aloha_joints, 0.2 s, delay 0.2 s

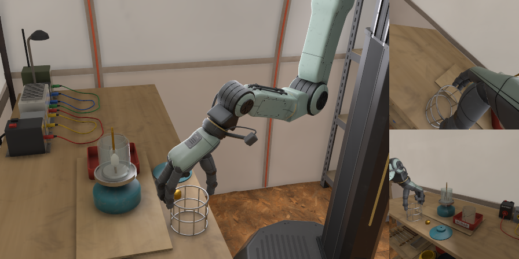R joints -47 4 107 -12 -76 19, 451 368 92, 0 0 -100, 89 46 0, 93, tips 19 0 149, 31 113 150, 8 113 150, -13 48 79. Torso joints 655. Base. Camera 406 1183 698, 4 -89 -46, -100 -6 2
[-0.827, 0.072, 1.859, -0.215, -1.321, 0.338, 0.81, 0.019, 0.000, 0.149, 0.031, 0.113, 0.150, 0.008, 0.113, 0.150, -0.013, 0.048, 0.079, 0.655, 0.000, 0.000, 0.000]

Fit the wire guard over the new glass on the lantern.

[-0.827, 0.072, 1.859, -0.214, -1.321, 0.337, 0.67, 0.019, 0.008, 0.150, 0.031, 0.109, 0.151, 0.008, 0.110, 0.150, -0.013, 0.048, 0.073, 0.655, 0.000, 0.000, 0.000]
